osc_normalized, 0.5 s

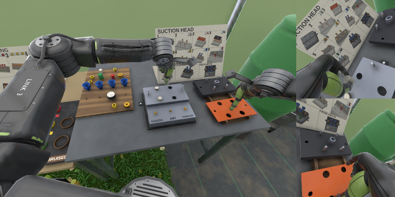R 523 -309 83, 1 1 -100, 93 -37 1, 59, tips 15 -4 124, 15 98 125, 6 44 74, -10 40 66, -21 39 60. L 569 3 118, -1 1 -100, -98 19 1, 6, tips 16 -32 124, 17 -61 125, 7 -45 63, -10 -43 56, -22 -42 51. Base. Head 10 49. Camera 100 12 507, 64 12 -75, 18 -98 0

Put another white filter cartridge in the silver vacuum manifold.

[0.000, 0.002, 0.001, 0.000, 0.000, 0.000, -0.23, 0.000, 0.000, 0.000, 0.000, 0.000, 0.000, 0.000, 0.000, 0.000, 0.000, 0.000, 0.000, 0.000, 0.000, 0.000, 0.037, -0.134, -0.129, 0.000, 0.000, 0.000, 1.00, 0.000, 0.000, 0.000, 0.000, 0.000, 0.000, 0.000, 0.000, 0.000, 0.000, 0.000, 0.000, 0.000, 0.000, 0.000, 0.000, 0.000, 0.000, 0.000, 0.000]
